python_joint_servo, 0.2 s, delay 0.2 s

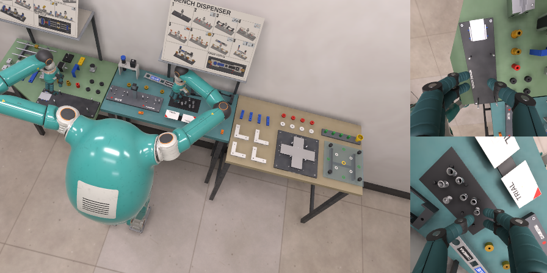R joints 103 67 -67 104 -87 91 95, 512 -188 851, -1 0 -100, -83 56 1, 15, tips 0 -16 145, 12 16 147, -12 15 146. L joints 111 128 -72 133 -67 89 21, 314 406 948, 1 0 -100, 98 -18 1, 30, tips 0 24 146, 12 -23 146, -12 -23 146. Torso joints 372. Base. Camera -600 -367 2462, 49 -1 -87, 21 -97 13
right.servo_j([1.800, 1.168, -1.171, 1.821, -1.524, 1.588, 1.662])
right.gripper.move(0.015)
right.move_thumb(0.000, -0.016, 0.145)
right.move_index(0.012, 0.016, 0.147)
right.move_middle(-0.012, 0.015, 0.146)
left.servo_j([1.931, 2.239, -1.259, 2.320, -1.168, 1.558, 0.366])
left.gripper.move(0.030)
left.move_thumb(0.000, 0.024, 0.146)
left.move_index(0.012, -0.023, 0.146)
left.move_middle(-0.012, -0.023, 0.146)
torso.move(0.372)
base.move(0.000, 0.000, 0.000)

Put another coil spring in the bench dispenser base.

right.servo_j([1.767, 1.168, -1.183, 1.806, -1.552, 1.557, 1.655])
right.move_index(0.012, 0.015, 0.147)
right.move_middle(-0.012, 0.016, 0.146)
